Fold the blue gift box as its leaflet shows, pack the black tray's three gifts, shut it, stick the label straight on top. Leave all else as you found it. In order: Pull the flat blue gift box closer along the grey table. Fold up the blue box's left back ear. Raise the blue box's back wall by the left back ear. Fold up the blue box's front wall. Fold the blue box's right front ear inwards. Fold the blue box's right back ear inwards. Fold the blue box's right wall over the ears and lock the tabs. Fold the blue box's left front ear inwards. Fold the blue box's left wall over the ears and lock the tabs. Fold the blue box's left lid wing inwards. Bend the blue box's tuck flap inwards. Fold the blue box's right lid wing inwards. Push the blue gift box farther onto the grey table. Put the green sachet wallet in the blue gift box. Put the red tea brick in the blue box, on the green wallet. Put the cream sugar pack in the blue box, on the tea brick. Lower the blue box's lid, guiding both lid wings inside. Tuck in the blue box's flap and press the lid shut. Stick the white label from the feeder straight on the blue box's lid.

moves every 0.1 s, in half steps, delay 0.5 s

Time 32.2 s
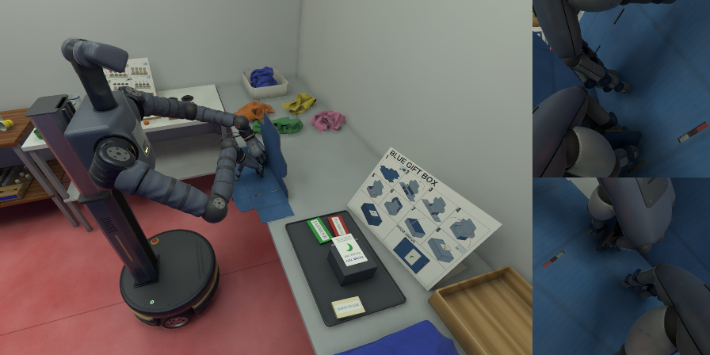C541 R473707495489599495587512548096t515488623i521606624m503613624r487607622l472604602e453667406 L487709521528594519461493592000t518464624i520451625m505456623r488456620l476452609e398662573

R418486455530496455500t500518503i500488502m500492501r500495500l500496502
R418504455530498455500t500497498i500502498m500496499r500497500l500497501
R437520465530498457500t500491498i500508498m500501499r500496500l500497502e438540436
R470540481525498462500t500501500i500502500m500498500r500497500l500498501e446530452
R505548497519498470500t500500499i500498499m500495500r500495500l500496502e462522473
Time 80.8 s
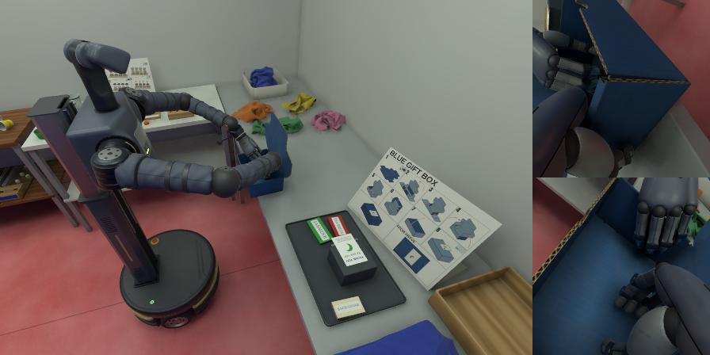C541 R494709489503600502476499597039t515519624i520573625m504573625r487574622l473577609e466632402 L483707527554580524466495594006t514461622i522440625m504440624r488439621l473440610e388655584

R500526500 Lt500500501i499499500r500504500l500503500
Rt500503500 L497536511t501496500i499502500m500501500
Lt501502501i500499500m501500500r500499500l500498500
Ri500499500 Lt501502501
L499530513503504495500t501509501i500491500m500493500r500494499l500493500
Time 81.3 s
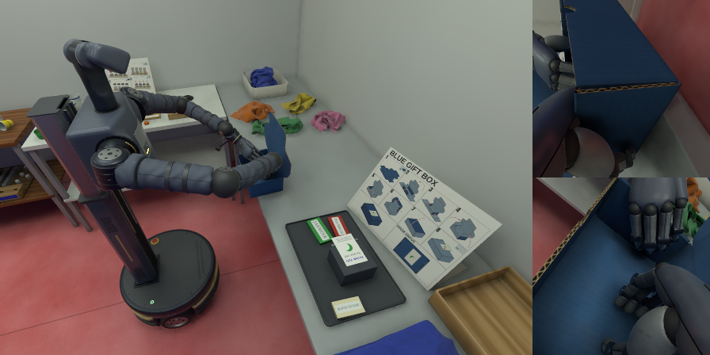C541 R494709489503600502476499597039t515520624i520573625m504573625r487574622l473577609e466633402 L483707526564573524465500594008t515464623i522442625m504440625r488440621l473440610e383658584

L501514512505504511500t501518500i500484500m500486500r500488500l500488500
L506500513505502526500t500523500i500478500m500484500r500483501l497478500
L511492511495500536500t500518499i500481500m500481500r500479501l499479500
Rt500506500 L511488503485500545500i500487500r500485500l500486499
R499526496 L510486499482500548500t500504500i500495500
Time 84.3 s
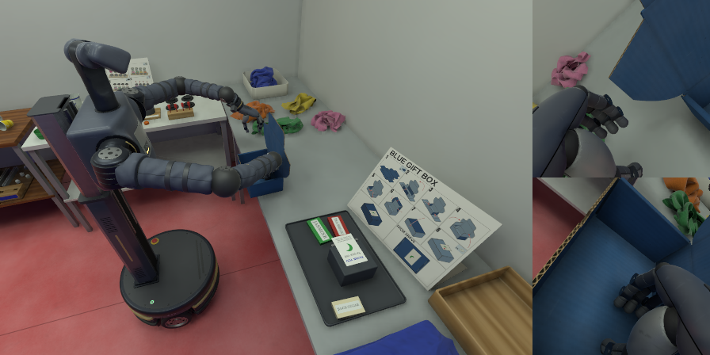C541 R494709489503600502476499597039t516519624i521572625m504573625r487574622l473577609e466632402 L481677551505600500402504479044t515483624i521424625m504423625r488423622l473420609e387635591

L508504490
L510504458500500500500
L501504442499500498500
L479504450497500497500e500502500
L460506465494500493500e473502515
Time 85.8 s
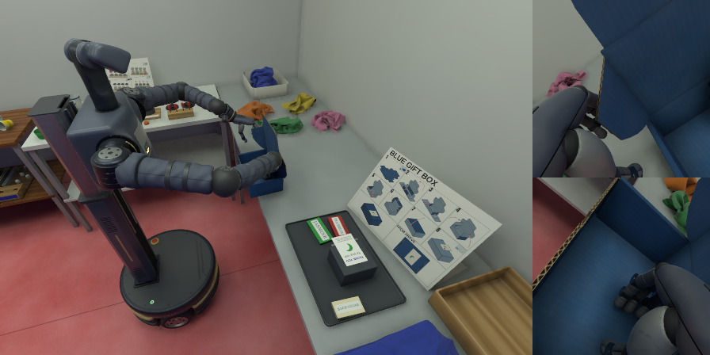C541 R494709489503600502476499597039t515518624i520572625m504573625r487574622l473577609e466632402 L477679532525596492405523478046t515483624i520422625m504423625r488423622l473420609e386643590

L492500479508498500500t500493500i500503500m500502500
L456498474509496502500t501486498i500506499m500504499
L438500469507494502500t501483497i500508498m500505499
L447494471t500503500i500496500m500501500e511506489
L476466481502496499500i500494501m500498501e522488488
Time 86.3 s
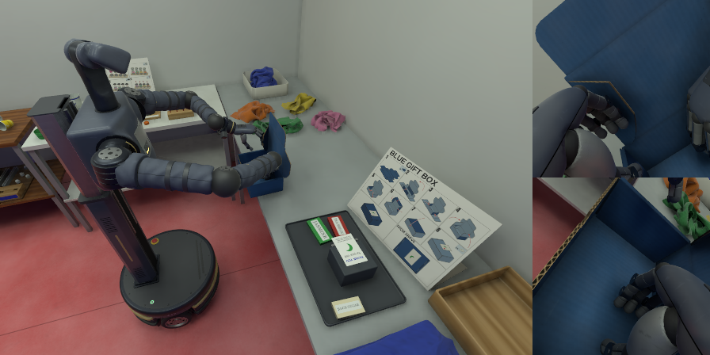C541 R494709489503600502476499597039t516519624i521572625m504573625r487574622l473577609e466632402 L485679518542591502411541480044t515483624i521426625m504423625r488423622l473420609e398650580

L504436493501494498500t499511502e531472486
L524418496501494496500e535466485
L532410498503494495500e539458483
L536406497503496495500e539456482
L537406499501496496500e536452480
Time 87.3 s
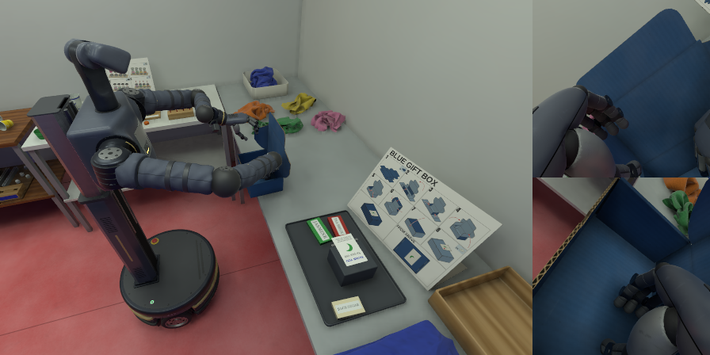C541 R494709489503600502476499597039t516519624i521572625m504573625r487574622l473577609e466632402 L479656509545588512415547476040t515481624i521426625m504425625r488425622l473423609e411643572

hold
hold
hold
L507506502
hold
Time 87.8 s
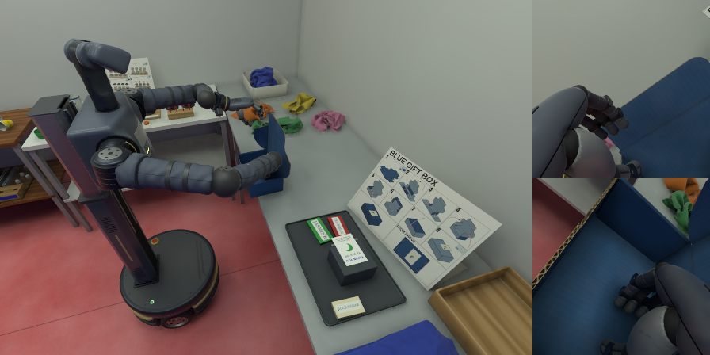C541 R494709489503600502476499597039t516519624i521572625m504573625r487574622l473577609e466632402 L484640508547587514417549474040t515481624i521426625m504425625r488425622l473423609e417635569

L505504503
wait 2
L529472509
L554446517
L574460522
L581494524e507490494
L568524521e501506498
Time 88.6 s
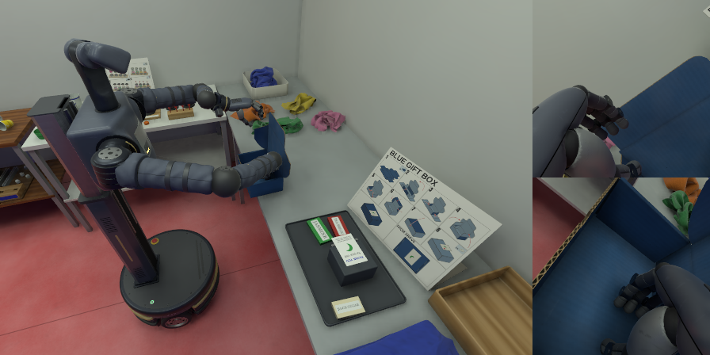C541 R494709489503600502476499597039t516519624i521572625m504573625r487574622l473577609e466632402 L484641509548587514417550474040t515481624i521426625m504425625r488425622l473423609e416635569

L545542515e496520501
L518558506e491532504
L496562499e487532507
L471546491e487522512
L451522486499500502500
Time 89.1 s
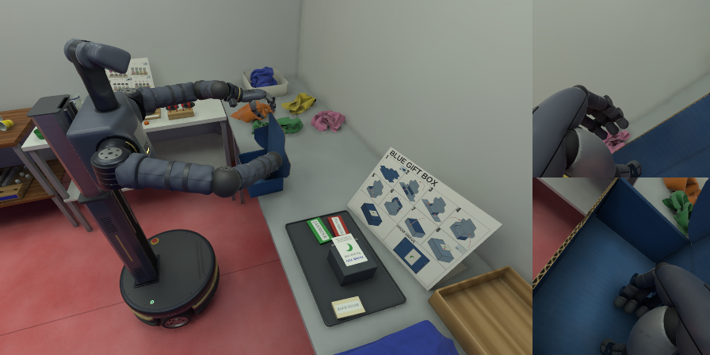C541 R494709489503600502476499597039t516519624i521572625m504573625r487574622l473577609e466632402 L499633513547587514417549474040t515481624i521426625m504425625r488425622l473423609e419631567

L439510481497500505500
L439510481498500507500
L443524482
L450538484
L462556487501500498500r500501500e487526506
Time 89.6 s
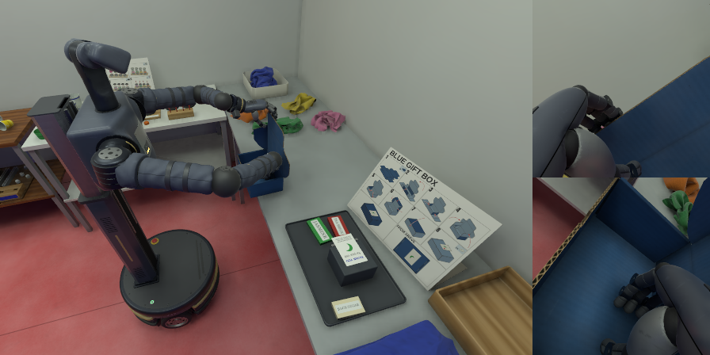C541 R494709489503600502476499597039t516519624i521572625m504573625r487574622l473577609e466632402 L498645513548587514417550474040t515481624i521426625m504425625r488425622l473423609e417637568

L477574492504500493500i500503500m500503499r500503500e483534507
L498580499505500488500i500504500m500505499e481540505
L516580506505500488500i500504499
L532562510502500493500i500503500m500506500
L534550512501500498500i500503500r500499500
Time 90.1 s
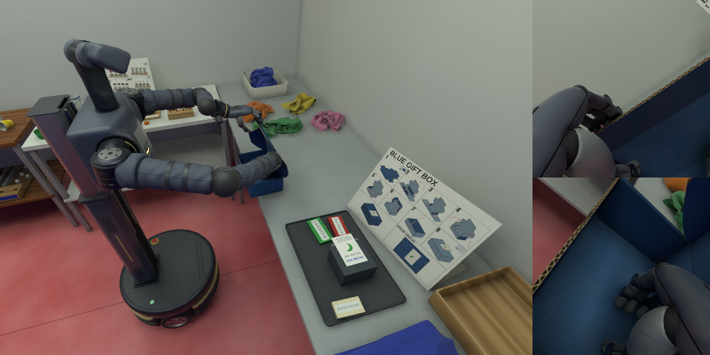C541 R494709489503600502476499597039t515519624i520572625m504573625r487574622l473577609e466632402 L482650508546588513417548473043t515481624i521423626m504422626r488423622l473423609e415641569

L514570507500502506500
R499522498i500498500 L491588498499506513500m501504500e481526505
R487496489t498497501 L487584497500520525500i501508499m500499500
R474466478498500501500 L495560503503534534500
R470428471500506500500i501499500e499434451 L497546503502542539500i500499500m500497500
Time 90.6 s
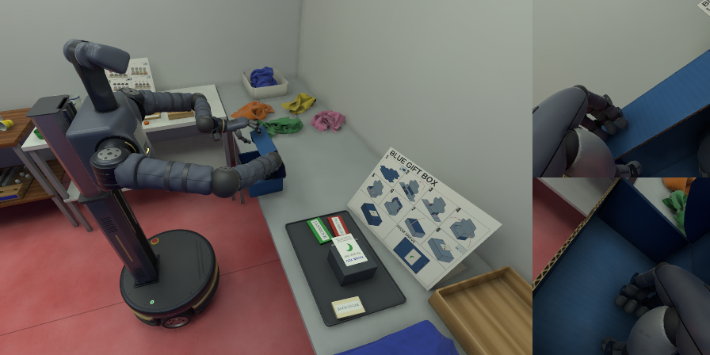C541 R494709489503600502476499597037t516522624i520575625m504573625r487574622l473577609e466633402 L482662508558580517424560475041t515481624i521425625m504424625r488426622l473423609e410649571

R470404466500510500500t499494500i501504500m500504500r500504500l500503500 L496542499502546541500
R474402463500514500500t499487500i500511500m500511500r500510500l500510500 L498542499503546543500i500497500e488454526
R481410458500520500500 L500544500503546543500e496452518
R493436436500536500500 L502546499501546541500i500499500e504460509
R502464415499550502500i500502500 L504548499500546537500e514470498
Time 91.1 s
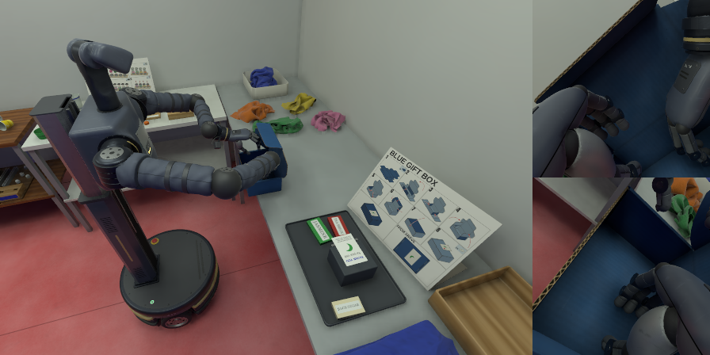C541 R491705486502600502477499597036t516522624i520573625m504573625r487574622l473577609e466630398 L480680508544589509411545490038t515481624i521429625m504427625r488425622l473423609e405651575

R506476405501558502500e453454415 L514556496501544527500
R507478407501560502500e449480410 L524566498502542514500
R511480416501562502500e454506419 L525566500500532506500
R518480433500562500500e462520435 L517558502501520502500
R521484453498562501500e478516462 L506554500
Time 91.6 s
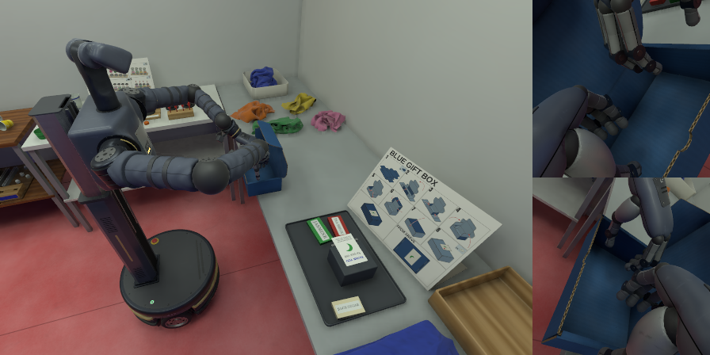C541 R486683473503600501500499600059t515509624i521584625m504584625r487584622l473587609e461608381 L478692507509600500405509531040t515481624i521425625m504426625r488425622l473423609e403641580

R525486471498562501500 L500544500
R530484482498562501500 L499526502
R531488486500558500500 L499526502m500500501
R523494492500536500500 L499526502m500499501
R512500497500514500500 Lt500494499i500501500m500500501
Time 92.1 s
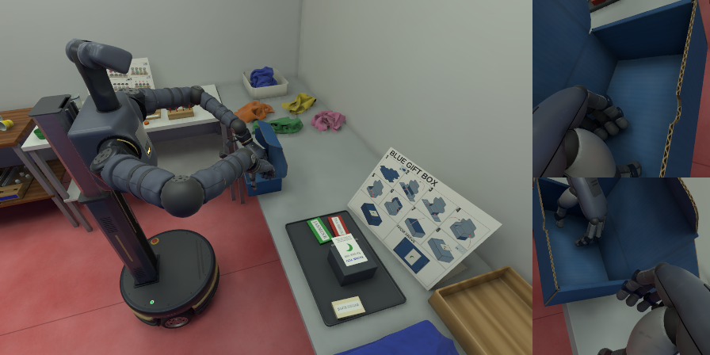C541 R489677451503600501553498585060t515509624i521584625m504584625r487584622l473587609e449604360 L482708506498600500418499557040t515481624i521426625m504426625r488425622l473423609e408642576

Lt501489499i500503500m500501500
hold
Lt501490499
hold
R502502501 Lt500492499i500502500
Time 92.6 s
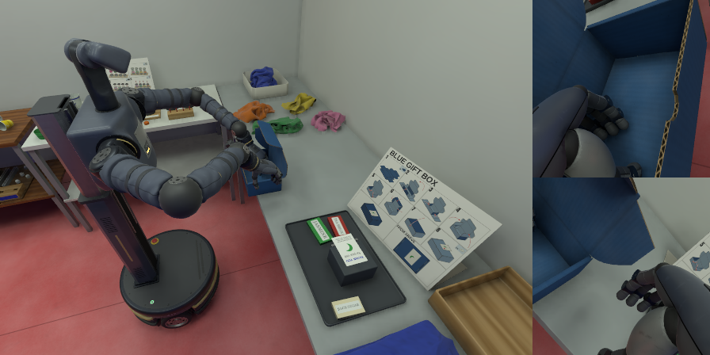C541 R495674446503600499584498554060t515509624i521584625m504584625r487584622l473587609e449605359 L483709506499600500418500557040t515482624i521428625m504427625r488425622l473423609e408643575

Lt500493499i500501500
R502502501 Lt500494500m500499500
R502502501 Lt500495500
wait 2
R536512511501520498500t500506500i500495500m500495500r500495500l500494500
R568520521502538493500e537504552 L497526505500500500500t500494499
R584520528502534493500t500506500i500495500m500495500r500495500l500495500e539502560
R582514530503520495500t500501500i500499500m499500500r500497500l500498500e531502554
R569508534t501508500i500496500m500498500 L497526503t500492499i500502500m500501500
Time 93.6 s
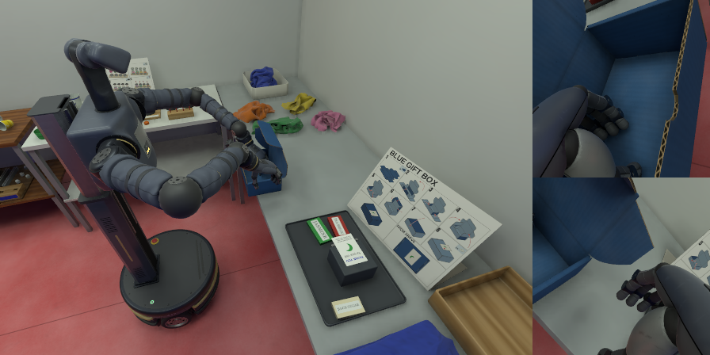C541 R494674446503600499584498554060t515509624i521584625m504584625r487584622l473587609e449605359 L483709506499600499418500557040t515482624i521428625m504427625r488425622l473423609e408643575

R548504541500502500500t500502500i500498500m500498500l500499500 Lt500490499i500503500
R513502550t501507500i500495500 Lt501489499
R479504553501500498500t500498500i501500500
R457504532505500497500i500501500 Lt501490499
R448506506509500496500e492502477 Lt500491499
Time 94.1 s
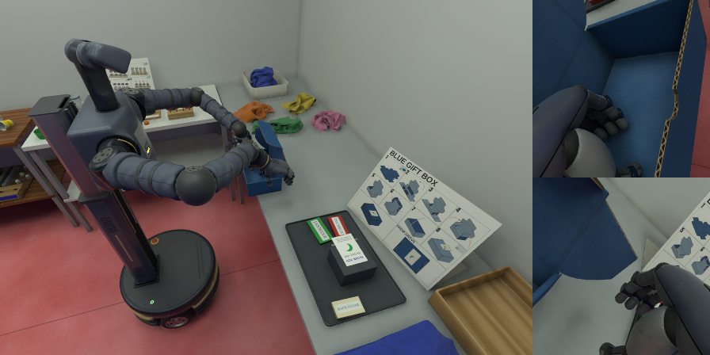C541 R509677451507600500594493534049t515515624i521579625m504579625r487579622l473581609e456606371 L483709506500600499418500557040t515482624i521427625m504427625r488425622l473423609e408643575

R443510496516500490500 Lt500494500i499502500
R443514503520498482500 Lt500495500m500499500
R447516518524496473500 Li500501500
R452514537525496462500i501496499 Lt501496500i500499500
R462514553522496457500i501495499 Li500499500
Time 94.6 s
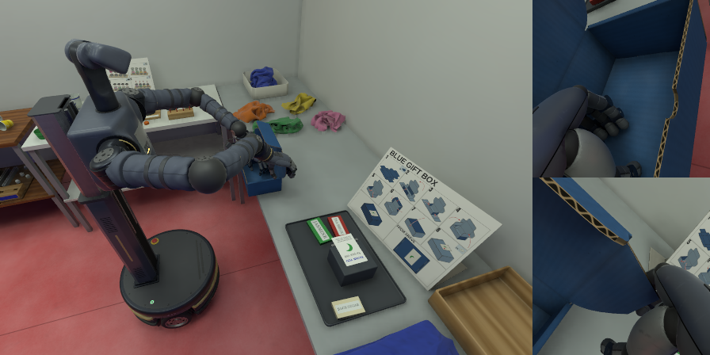C541 R510677462508600501594492533044t515518624i521576626m504577625r487578622l473580609e460607379 L483709506500600499418501557039t515481624i521427625m504427625r488425622l473423609e408643575

R475514562514498453500i501496500e525562557 Le498510499
R494514570508504452500i501497500e531556587 Lt501495500i500500501
R507514573503506456500 Lt501494499i500501500
R518512561500504469500
R519508542500502484500t500504500i501497500m500496500r500495500l500495500 Lt501494500
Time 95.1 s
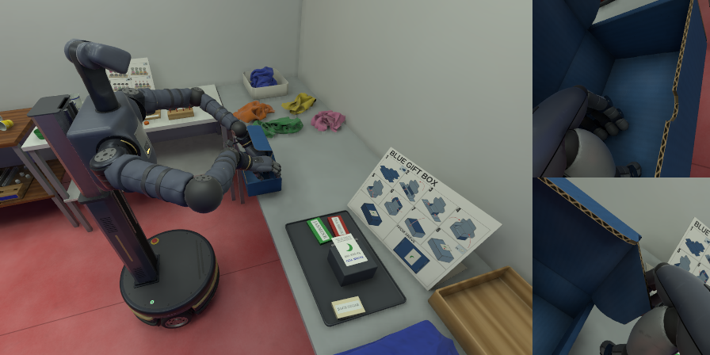C541 R496680465528594520589467530046t515517624i520579625m504577625r487578622l473580609e458616372 L483709506500600499418500557039t515482624i521428625m504427625r488425622l473423609e408643575

R493494520496504493500t500512500i500490500m500489500r500488500l500488500
R460482504493506498500i500490500m500489500r500487500l500488500e505494528 Lt501492500i500502500m500501500
R434490495492504502500t500511500i500491501m500488500r500488500l500488500e504496522
R427504490491500506500t500503500i500497501m500495500r500494500l500495500e502504514 L495520505t501489499i500504500m500502500r500506500l500506500
R432512485486486518500t500503500i500497500m500495500r500496500l500496500e498492484 L488492509500494500500t502478495i500511498m500504499
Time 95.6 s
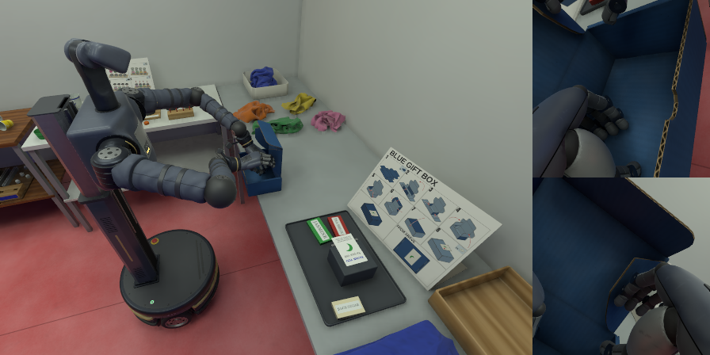C541 R495681482561575525571434524044t515517624i521574625m504577625r487578622l473580609e464631390 L483709506500600499418500557039t515481624i521427625m504427625r488425622l473423609e408643575

R443512480479474530500t500503500e496466453 L479456516500488500500t503466489i499518496m500508498r500506500l500505500
R447508479477466537500t500502499i500497499m500499500e492446444 L474418517500482500500t503469488i499519495m500510498r500505500l500504500
R443506480477464537500t501510497i500494498m500498499 L464404514500478500500i499513496m500509498r500506500l500505500
R452506484481470530500t500502500i500499500m500499500 L465426509499480498500t498518508i501495503m500499502
R477504492490484517500t500508498i500498499m500498499 L480466503t498518509i501496503m500500503r500505500l500505500
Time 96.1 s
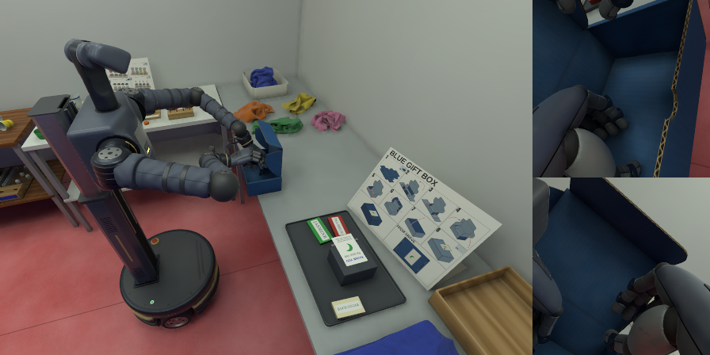C541 R484679483563575520570434526018t515530624i521562626m504563625r487562622l473564609e465632397 L483709506499600499418500557037t515479624i521427625m504428624r488426622l473424609e408643575

Rt501511497i500496499m500497499 Li501498503m500500503l500504500
R502502501t499497501i500503501m500501501 Li500501501m500503501
Lt501490497i500505498m500502499
Rm500502501 Lt501500500i500501500m500502500
L498498501t500502500
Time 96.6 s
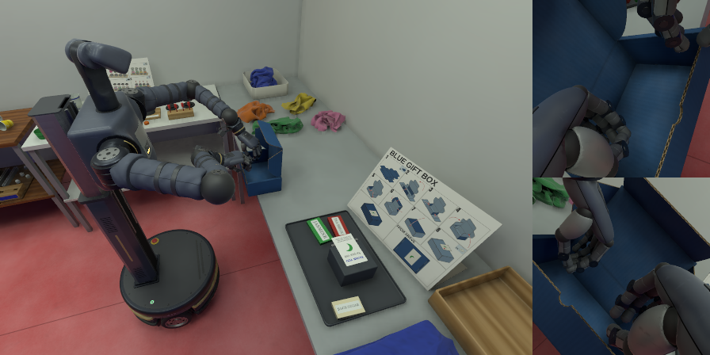C541 R468682478534592517574462556007t516537623i521557624m504560625r487561622l473563609e463621384 L475692510500600499410500543000t517451617i520441623m504438623r488436622l473433609e402636582

R490502494496492509500 L488482501499494498500
R476506488490482523500 L469462502501488496500
R467518484492478523500 L438462500499486488500
R465536486499482513500 L408482495495488483500
R475560490508488498500 L402510497492490477500
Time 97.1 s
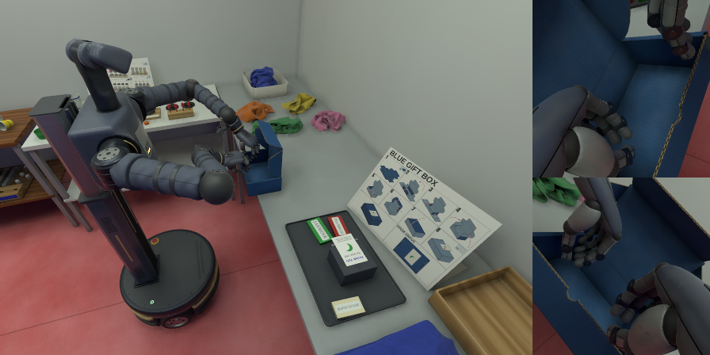C541 R468683478531594517574465558011t515535624i521560625m504560625r487561622l473563609e463620384 L475691510500600499409500542006t516461623i521441624m504439625r488439622l473437609e401636583

R484576494517494485500e490584484 L417528497491492475500
R490562494517500485500e489574489 L446552498488496472500
Re494534493 L472574497488498470500
R500504500501500498500 L487564499492500477500
L494532502
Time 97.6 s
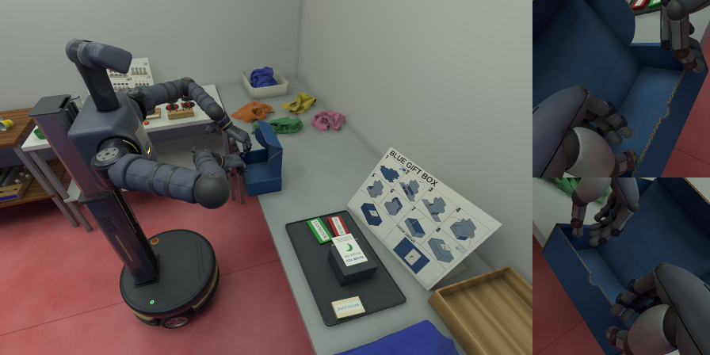C541 R461687475517597515569477569012t515534624i521560625m504560625r487561622l473563609e461619378 L463685510508600498406508534012t515467624i521439626m504440625r488439622l473437609e393636588

hold
hold
hold
hold
L498498501
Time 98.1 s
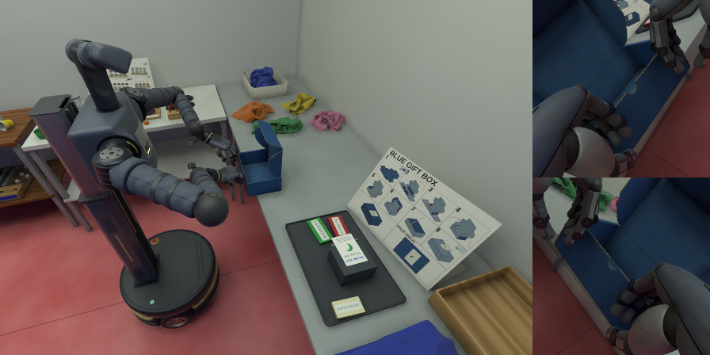C541 R459698474524594525565466567012t515534624i521560625m504560625r487560622l473563609e459632375 L450697509532594490410533528012t515467624i521439626m504440625r488439622l473437609e375649592

R498498499 L496496499
R496496499 L496496499
hold
hold
hold
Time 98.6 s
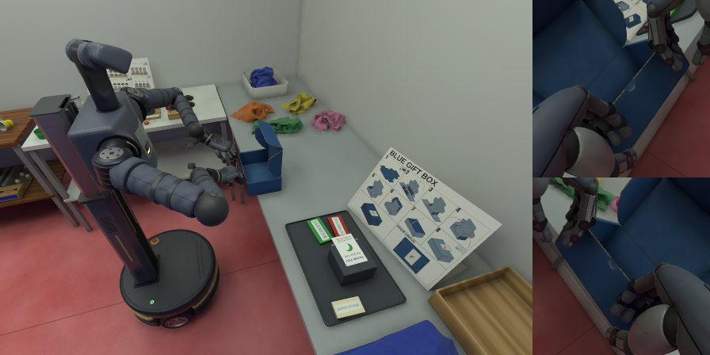C541 R459698474524594524565466568012t515534624i521560625m504560625r487560622l473563609e459632375 L451698509533594490410534529012t515467624i521439626m504440625r488439622l473437609e374650592

R516502504 L513502503500502500500
R533504508 L531504506
R557504514501498502500 L553504513500500500500e528492495
R575502517501496502500 L570502515500496500500e539492492
R585500517500494500500 L579500516500494500500e544496486
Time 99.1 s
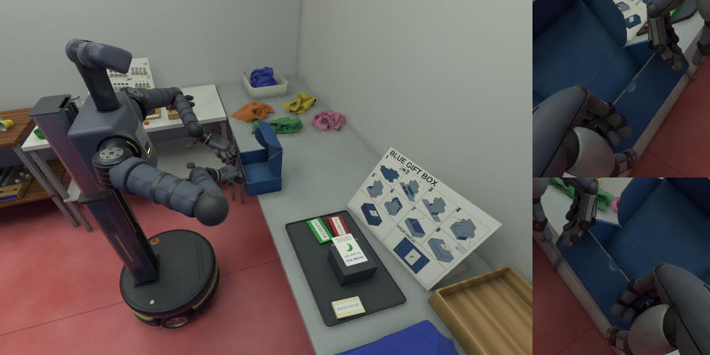C541 R459698474524594524565466568012t515534624i521560625m504560625r487560622l473563609e459632375 L450698509533594490410534529012t515467624i521439626m504440625r488439622l473437609e374649592

R581500516500494500500 L579500516500494500500e542498485
R564498514 L562498515e532496487
R542498512 L540498510e521496492
R522498505 L520500505e510498497
L507500502e504500499
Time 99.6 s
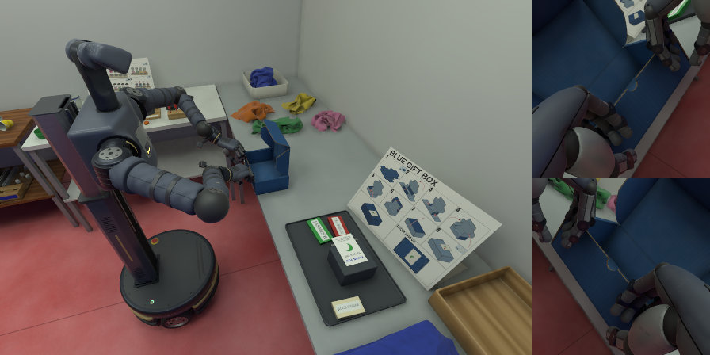C541 R472699477523594525564466569012t515534624i521560625m504560625r487560622l473563609e460629375 L462699511532594490410534528012t515467624i521439626m504440625r488439622l473437609e379648591

hold
hold
R480480495 L479486499500498500500t500504501i500496500m500495500r500496500l500496500
R464456491 L460474506t500513501i500487500m500487500r500491500l500487500
R473424493 L455462535501494502500t500516500i500484500m500484500r500485500l499485500
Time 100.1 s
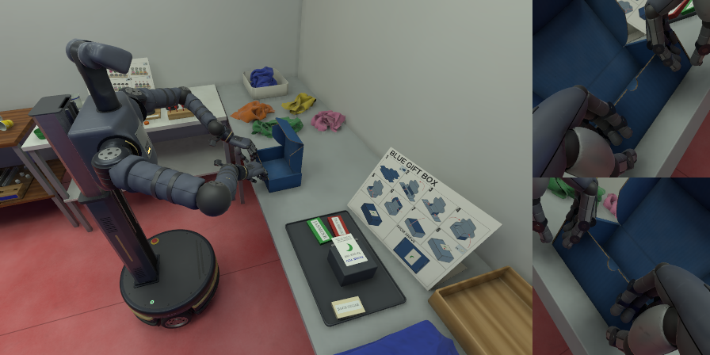C541 R484698480522594525563466570012t515534624i521560625m504560625r487560622l473563609e461626378 L474698514533594491410534526012t515467624i521439626m504440625r488439622l473437609e387647588

R489402497e491426490 L461456564499490504500r500487500l500488500
R498390501e488408493 L468458583500488508500
R501390502e482408488 L472462588501488512500
R500390500e477412490 L472466588503488518500
R499390498e470414489 L472472588503486520500
R500388500e466418490 L472478590504486524500
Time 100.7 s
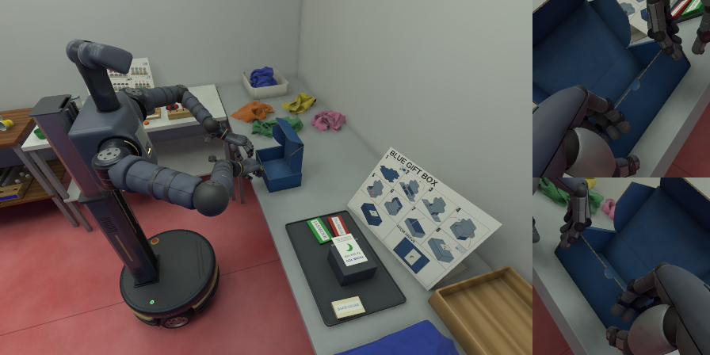C541 R480690479523594526563466570012t515534624i521560625m504560625r487560622l473563609e460621375 L468694517532594492409533524033t515477625i521429626m504429626r488430622l472426610e381644591

R501396502e465426493 L473486588502488524500
R501434502e476452496 L484492556
R500478500500500500500e489482499 L495498520500498506500
hold
hold
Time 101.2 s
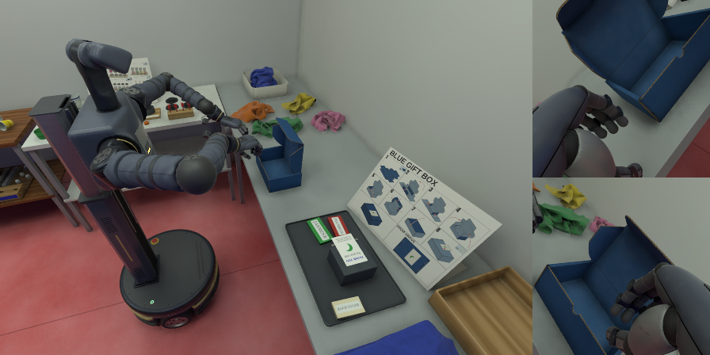C541 R479660479523594526563466570012t515534624i521560625m504560625r487560622l473563609e454597372 L459684540522598496403522513045t515483624i521423626m504423626r488422622l473420609e364631598

hold
R498498501
R498494501 L500496500
R500484500e502486499 L500484500e502482499
R502470499e502470499 L499468498e500464500
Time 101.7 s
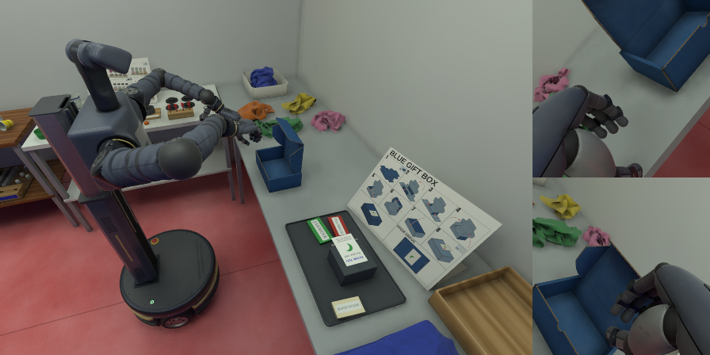C541 R479646479522594526563466570012t515534624i521560625m504560625r487560622l473563609e449587371 L455682553510599497401510508045t515483624i521423626m504423626r488422622l473420609e358627599

R500456500e500456500 L499454498e500456500
R498446499e496450499 L500446500e500456500
R500446500e496450499 L498448501e500454500
R500456500e500458500 L500456500e500456500
R500462500e502460499 L500462500e500458500
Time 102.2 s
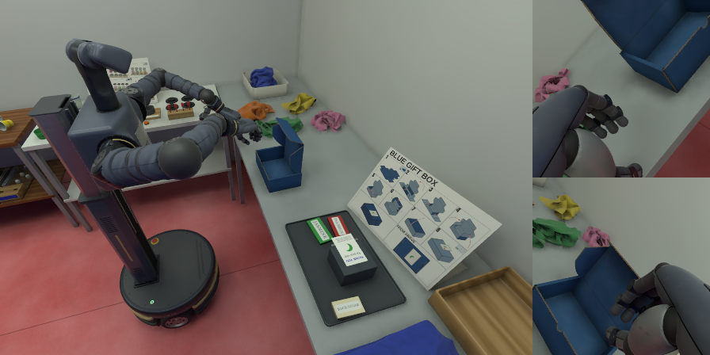C541 R479644479522594526563466570012t515534624i521560625m504560625r487560622l473563609e449586371 L456681553510599498401510508045t515483624i521423626m504423626r488422622l473420609e359626599

R500460500e500458500 L502460499e500458500
R500460500e500460500 L500460500e500460500
R500464500e502464499 L500464500e500462500
R500476500e506472500 L498476501e500466500
Re504486501
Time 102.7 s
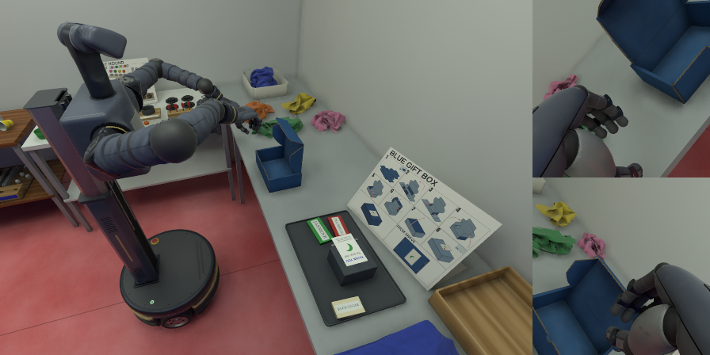C541 R479632479523594526563466570012t515534624i521560625m504560625r487560622l473563609e449574371 L455668552510599498401510508045t515483624i521423626m504423626r488422622l473420609e358614599

hold
L502500499
hold
hold
B503500500
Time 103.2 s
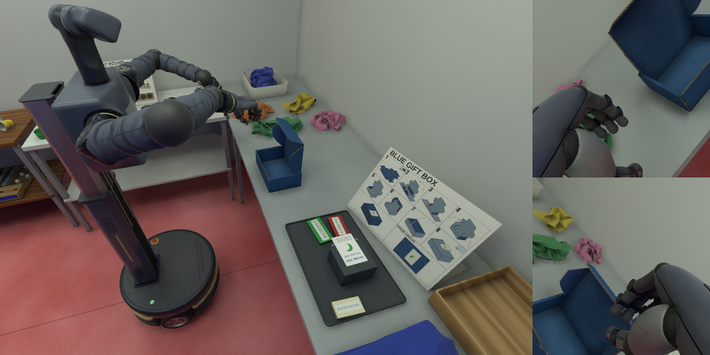C541 R479622479523594526563466570012t515534624i521560625m504560625r487560622l473563609e449564371 L455659552510599498401511508045t515483624i521423626m504423626r488422622l473420609e359603599

B513500500
B528500500
B543500500
L511506503 B552500501
B553500501
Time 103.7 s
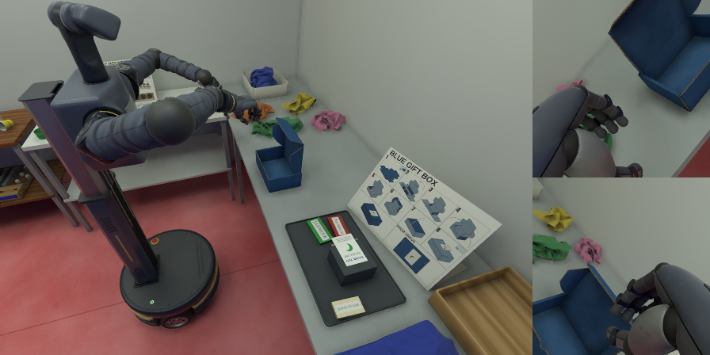C541 R479622479522594526563466570012t515534624i521560625m504560625r487560622l473563609e450563371 L456659552510599498401510508045t515483624i521423626m504423626r488422622l473420609e359603599

B548500501
B537500500
B521500500
hold
hold
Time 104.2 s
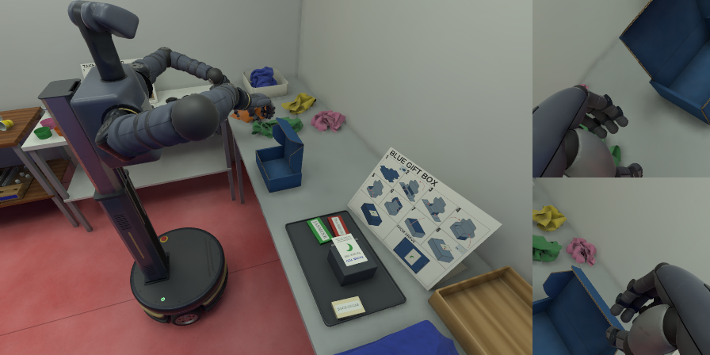C541 R495622483523594526563466570012t515534624i521560625m504560625r487560622l473563609e465563376 L471658557510599498401511508045t515483624i521423626m504423626r488422622l473420609e375603603

hold
hold
hold
R520530472497506505500t500495500i500504500m500504500r500505500l500504500
R530558440496512507500t500487500i500513500m500513500r501509499l500513500
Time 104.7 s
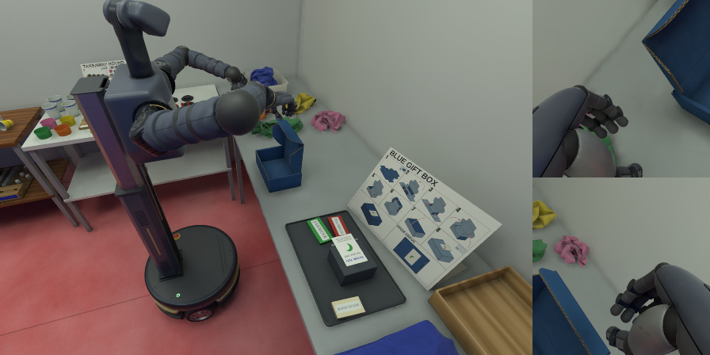C541 R512623488522594526563466570012t515534624i521560625m504560625r487560622l473563609e481563380 L488659561510599498401510508045t515483624i521423626m504423626r488422622l473420609e390603607

R536570426494514508500t500479500i500520500m500521500r500520500l500516500
R538570426494514508500t500475500i500525500m500524500r500526500l498523500
R539570428494514510500t500480500i500519500m500518500r500521500l500518499
R539572430494516510500m500511500r500512499l500511498e490550461
R537570430494516508500l501504498e491558465
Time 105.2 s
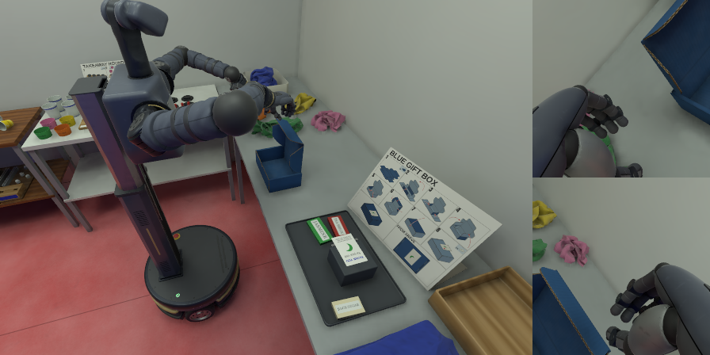C541 R512624486522595524564467569013t515533624i521561625m504561625r487561622l473563609e481565379 L487659561510599498401510508045t515483624i521423626m504423626r488422622l473420609e390603607

R537570428494514508500e487552466
R539570428494514508500e487540473
R539570430494514508500e488546476
R539568430494514508500e488542478
R537570428494516510500e493530487
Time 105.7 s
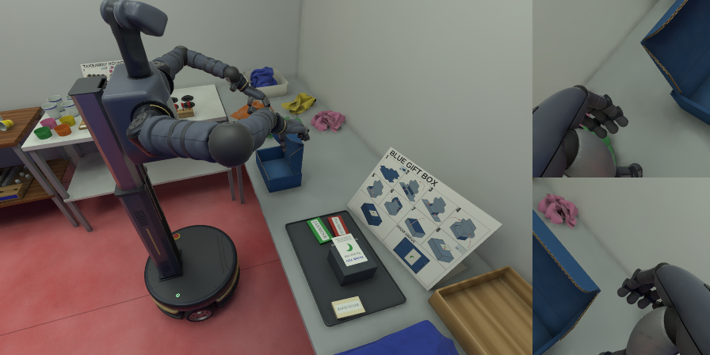C541 R522643466517597517575476562071t514504624i521590626m504589625r487590622l472591609e478577368 L487659561510599498401510508045t515483624i521423626m504423626r488422622l473420609e390603607

R537570430494516508500e496528493
R537570430494514508500e496534493
R539570428494514508500
R539568428494514508500
R539570430494514508500
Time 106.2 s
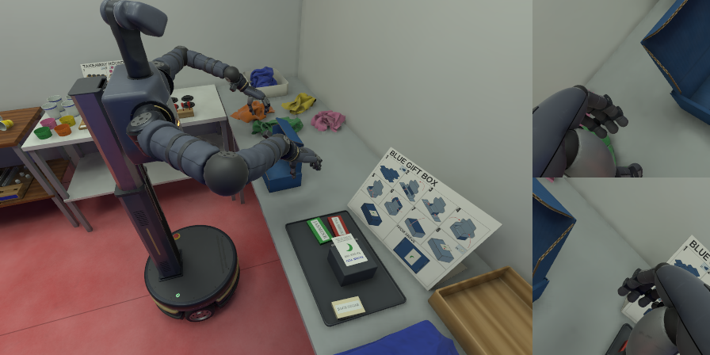C541 R532662447511599510584486552074t515502624i521591626m504591625r487592621l473590609e475590360 L487658561510599498401510508045t515483624i521423626m504423626r488422622l473420609e390603607

R537564435494514508500e509526510
R522540459495510505500e506522507
Re498512499
hold
hold
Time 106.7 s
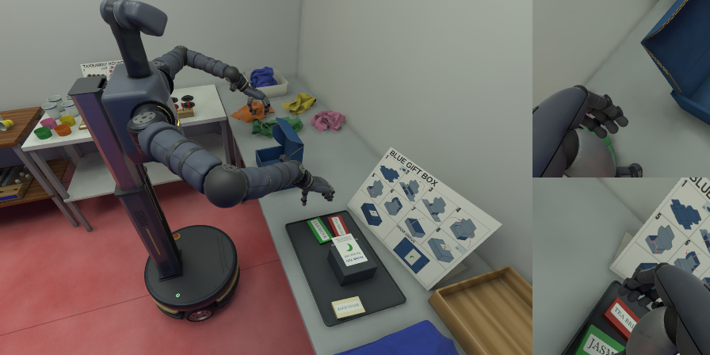C541 R542681427503600503591496541074t515502624i521591626m504591625r487592621l473590609e475597359 L487658561510599498401510508045t515483624i521423626m504423626r488422622l473420609e390603607

R497526503
R493552506
R491562504
R493554504
R495550503
